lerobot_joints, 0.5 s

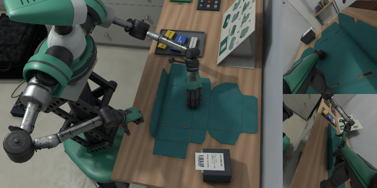R joints 63 88 -72 135 87 -40 -31, 375 -194 100, 18 -3 -98, 34 94 4, 57, tips 15 -2 124, 15 96 126, 6 44 74, -10 40 67, -21 39 59. L joints 50 25 -41 70 74 -71 -55, 564 96 -4, 0 -2 -100, -24 97 -2, 96, tips 15 37 105, 21 -129 107, 3 -132 107, -13 -131 104, -31 -125 83. Torso joints 250. Base. Camera 744 -859 1290, -26 56 -79, 95 29 -11
{"right_j1.pos": 63.3, "right_j2.pos": 87.7, "right_j3.pos": -72.1, "right_j4.pos": 134.8, "right_j5.pos": 87.4, "right_j6.pos": -40.3, "right_j7.pos": -30.7, "right_grip.pos": 59, "right_thumb_x.pos": 14.9, "right_thumb_y.pos": -2.2, "right_thumb_z.pos": 124.2, "right_index_x.pos": 14.9, "right_index_y.pos": 95.8, "right_index_z.pos": 125.7, "right_middle_x.pos": 6.3, "right_middle_y.pos": 43.9, "right_middle_z.pos": 74.5, "right_ring_x.pos": -9.8, "right_ring_y.pos": 40.4, "right_ring_z.pos": 66.6, "right_little_x.pos": -21.0, "right_little_y.pos": 38.6, "right_little_z.pos": 59.2, "left_j1.pos": 50.4, "left_j2.pos": 24.9, "left_j3.pos": -41.5, "left_j4.pos": 70.0, "left_j5.pos": 74.2, "left_j6.pos": -71.0, "left_j7.pos": -55.2, "left_grip.pos": 100, "left_thumb_x.pos": 15.0, "left_thumb_y.pos": 37.2, "left_thumb_z.pos": 104.9, "left_index_x.pos": 21.3, "left_index_y.pos": -129.3, "left_index_z.pos": 106.7, "left_middle_x.pos": 3.4, "left_middle_y.pos": -132.2, "left_middle_z.pos": 107.0, "left_ring_x.pos": -12.7, "left_ring_y.pos": -130.6, "left_ring_z.pos": 104.4, "left_little_x.pos": -30.8, "left_little_y.pos": -125.1, "left_little_z.pos": 83.3, "t1.pos": 249.9, "forward.pos": 0.0, "left.pos": 0.0, "turn_left.pos": 0.0}

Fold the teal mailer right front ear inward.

{"right_j1.pos": 58.1, "right_j2.pos": 82.3, "right_j3.pos": -75.5, "right_j4.pos": 126.4, "right_j5.pos": 86.0, "right_j6.pos": -35.1, "right_j7.pos": -39.8, "right_grip.pos": 59, "right_thumb_x.pos": 14.9, "right_thumb_y.pos": -2.2, "right_thumb_z.pos": 124.1, "right_index_x.pos": 15.1, "right_index_y.pos": 95.7, "right_index_z.pos": 125.9, "right_middle_x.pos": 6.3, "right_middle_y.pos": 43.9, "right_middle_z.pos": 73.7, "right_ring_x.pos": -9.9, "right_ring_y.pos": 40.4, "right_ring_z.pos": 66.7, "right_little_x.pos": -21.0, "right_little_y.pos": 38.8, "right_little_z.pos": 59.8, "left_j1.pos": 50.1, "left_j2.pos": 24.6, "left_j3.pos": -41.8, "left_j4.pos": 68.8, "left_j5.pos": 74.2, "left_j6.pos": -71.0, "left_j7.pos": -56.1, "left_grip.pos": 100, "left_thumb_x.pos": 16.0, "left_thumb_y.pos": 35.0, "left_thumb_z.pos": 107.0, "left_index_x.pos": 21.2, "left_index_y.pos": -130.0, "left_index_z.pos": 106.9, "left_middle_x.pos": 5.8, "left_middle_y.pos": -119.6, "left_middle_z.pos": 114.1, "left_ring_x.pos": -12.6, "left_ring_y.pos": -130.6, "left_ring_z.pos": 104.3, "left_little_x.pos": -31.0, "left_little_y.pos": -125.2, "left_little_z.pos": 82.9, "t1.pos": 249.4, "forward.pos": 0.2, "left.pos": 0.1, "turn_left.pos": 0.0}
